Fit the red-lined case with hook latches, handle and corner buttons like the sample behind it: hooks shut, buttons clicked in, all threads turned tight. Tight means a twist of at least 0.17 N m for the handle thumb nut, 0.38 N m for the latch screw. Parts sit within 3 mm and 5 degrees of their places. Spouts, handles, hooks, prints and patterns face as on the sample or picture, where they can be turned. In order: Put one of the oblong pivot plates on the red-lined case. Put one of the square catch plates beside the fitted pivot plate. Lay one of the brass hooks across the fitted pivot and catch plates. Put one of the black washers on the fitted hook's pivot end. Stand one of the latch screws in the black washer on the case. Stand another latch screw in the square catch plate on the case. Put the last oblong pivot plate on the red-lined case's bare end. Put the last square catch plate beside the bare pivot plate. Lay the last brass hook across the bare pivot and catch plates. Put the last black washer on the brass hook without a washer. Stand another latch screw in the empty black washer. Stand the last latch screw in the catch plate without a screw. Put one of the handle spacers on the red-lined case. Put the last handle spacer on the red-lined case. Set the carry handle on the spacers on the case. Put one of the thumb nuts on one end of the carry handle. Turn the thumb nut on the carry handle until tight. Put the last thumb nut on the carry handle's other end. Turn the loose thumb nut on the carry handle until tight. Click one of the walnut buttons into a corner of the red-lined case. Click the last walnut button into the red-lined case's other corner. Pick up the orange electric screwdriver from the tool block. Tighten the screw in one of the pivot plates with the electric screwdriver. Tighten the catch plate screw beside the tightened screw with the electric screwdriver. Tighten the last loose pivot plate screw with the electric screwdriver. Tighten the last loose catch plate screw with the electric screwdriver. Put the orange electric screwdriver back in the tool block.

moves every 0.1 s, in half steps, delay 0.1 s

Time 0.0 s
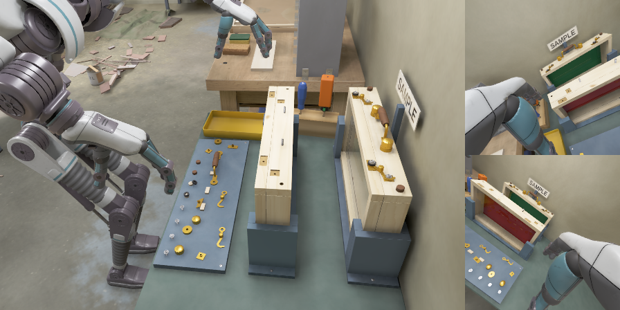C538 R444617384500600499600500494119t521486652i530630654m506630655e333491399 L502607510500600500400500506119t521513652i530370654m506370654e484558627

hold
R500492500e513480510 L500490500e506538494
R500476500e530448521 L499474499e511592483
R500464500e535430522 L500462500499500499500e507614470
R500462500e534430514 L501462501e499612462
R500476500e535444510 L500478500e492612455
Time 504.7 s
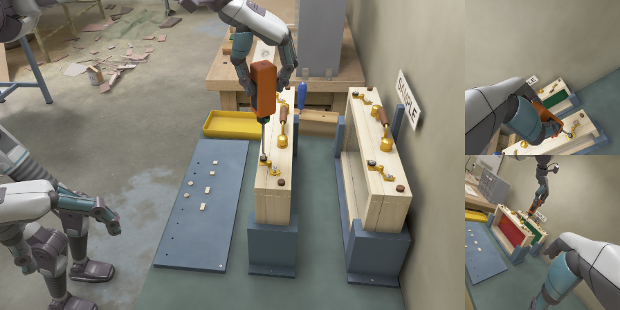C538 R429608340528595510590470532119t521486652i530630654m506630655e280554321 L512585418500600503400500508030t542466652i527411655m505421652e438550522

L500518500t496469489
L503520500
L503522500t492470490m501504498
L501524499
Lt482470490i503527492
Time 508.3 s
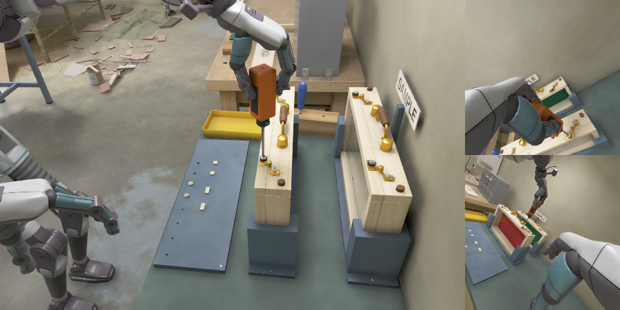C538 R429608340528595510590470532119t521486652i530630654m506630655e280555321 L511587418500600502400500501028t543465651i526410654m506422652e438552521

L500510500504468501500
L499508499503468500500
L499508501501480501500
L500508503501494501500t492468489i502527493m500508497
hold
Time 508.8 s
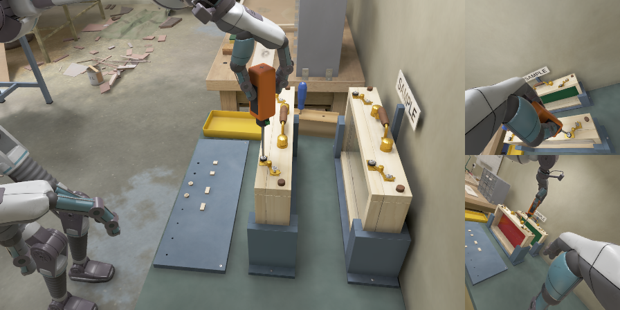C538 R429608340528595510590470532119t521486652i530630654m506630655e280555321 L511587418499600503402500478032t536467652i528411654m506418653e436551514

L501508501
Lt495468489
L499506499503496500500
L500504500503490500500
L500504500501486501500t497467489e493488484
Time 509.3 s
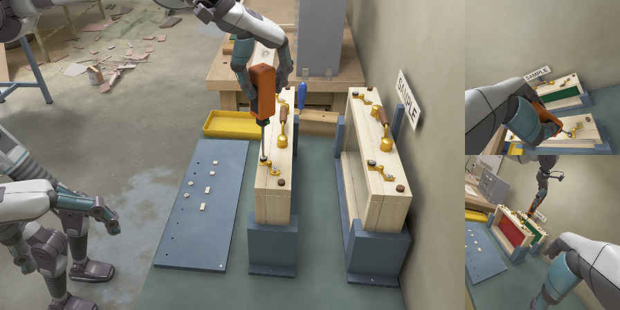C538 R429608340528595510590470532119t521486652i530630654m506630655e280555321 L511587418499600503403500475032t536467652i528411655m505418653e436550512

L500504500500486500500
Le496488493
Lt499467488i500526493
hold
L501504501501498501500t500467488
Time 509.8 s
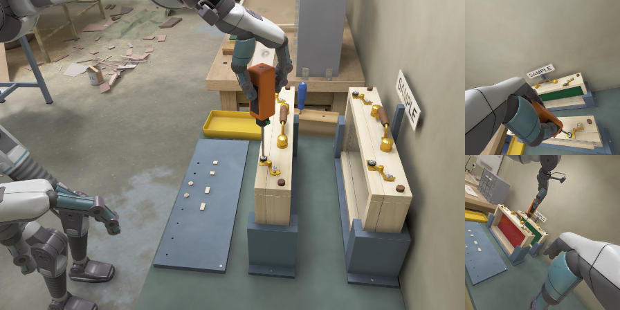C538 R429608340528595510590470532119t521486652i530630654m506630655e280554321 L511587418499600503405500469032t536467652i528411655m505418653e435548510

hold
hold
L500496500t500467488
L500488500
L501478499500502500500
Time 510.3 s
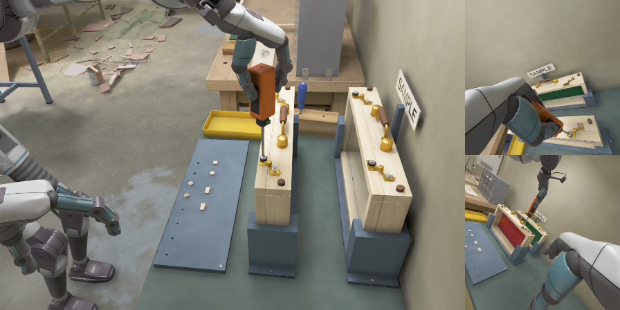C538 R429609340528596510590470532119t521486652i530630654m506630655e280554321 L511586418498600503405500468031t539466652i527411655m505419653e435547510

L501472496500504500500
L503474489503510500500
L506478480503518500500t499468488
L509486475503522500500
L512492472504524499500
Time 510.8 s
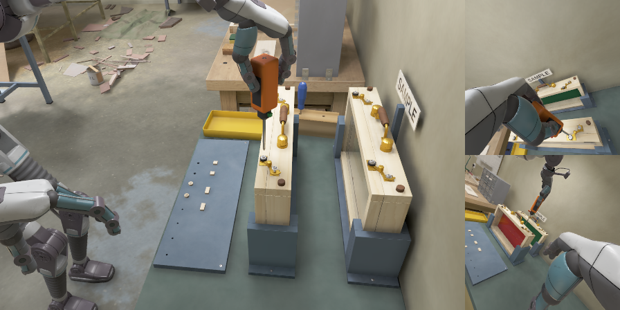C538 R429608340528596510590470532119t521486652i530630654m506630655e280554321 L513580413499600506402500482030t541466651i527411655m506420652e433545506

L513498470504526499500
L512498469501528499500
L510502470501526499500t499469489
L509506475501524499500
L507510482501518499500
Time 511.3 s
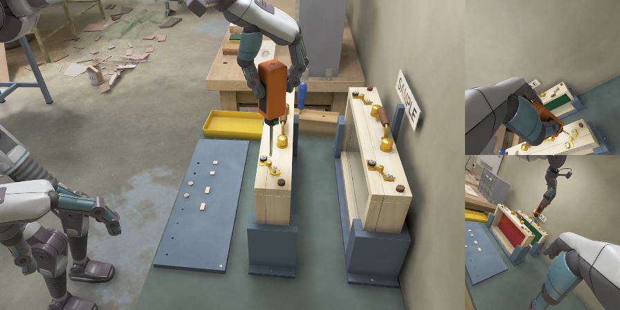C538 R429608340528596510590470532119t521486652i530630654m506630655e280554321 L516581406501600509400501505029t543465651i527411655m506421652e432546502

L504512487501510499500
L503510494500504500500
L500506500
L499500501e501494504
hold
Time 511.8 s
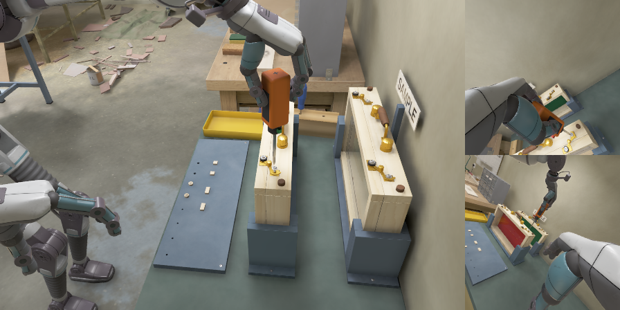C538 R429609340528596510590470532119t521486652i530630654m506630655e280555321 L516584405502600510400501508029t543465651i527411655m506421652e432547501

hold
hold
L500500503499500499500
L499502504
L500502506497500500500
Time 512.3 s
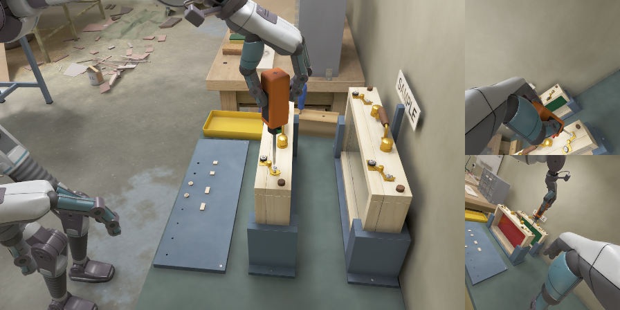C538 R429609340528596510590470532119t521486652i530630654m506630655e280555321 L516584405502600509400502508029t543465651i527411655m506421652e432547502

L500500506497500500500
hold
hold
hold
hold
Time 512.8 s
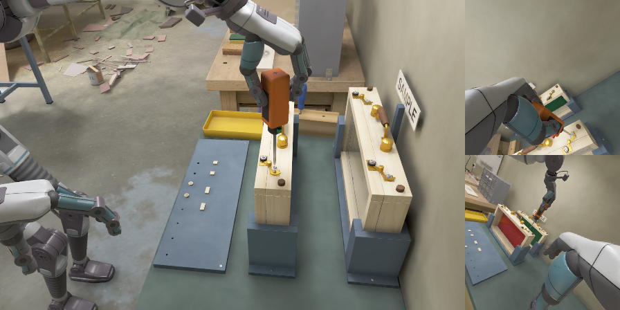C538 R429609340528596510590470532119t521486652i530630654m506630655e280555321 L516584406502600508400502508029t543465651i527411655m506421652e433547504

hold
hold
L499498499
L500498497
hold
hold
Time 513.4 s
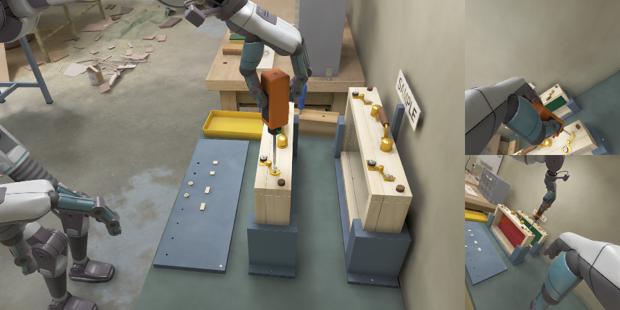C538 R429609340528596510590470532119t521486652i530630654m506630655e280555321 L516584405502600508400502508029t543465651i527411655m506421652e433547503

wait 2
L500500500
L500506500
L499510501
L500512503
L500512503
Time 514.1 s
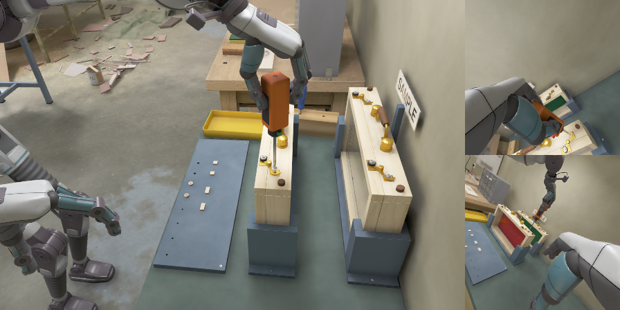C538 R429609340528596510590470532119t521486652i530630654m506630655e280555321 L517586406503600508400502508029t544465651i527411655m506421652e433548504

L500516500
L500518500
L501522499
hold
L501524499
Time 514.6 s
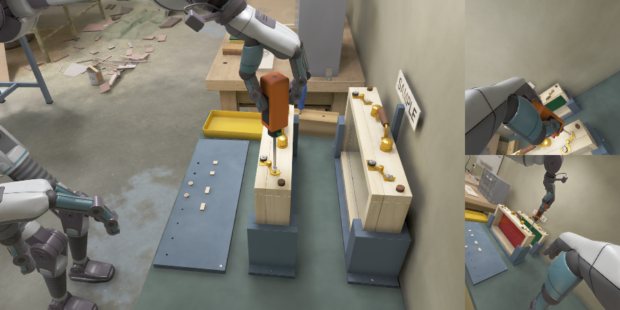C538 R429608340528595510590470532119t521486652i530630654m506630655e280555321 L516586406503600507400503508027t546464650i526410655m506422651e433549505

L501524499501502501500t479471491i503528492m500502499
hold
L501524499
hold
L504526499
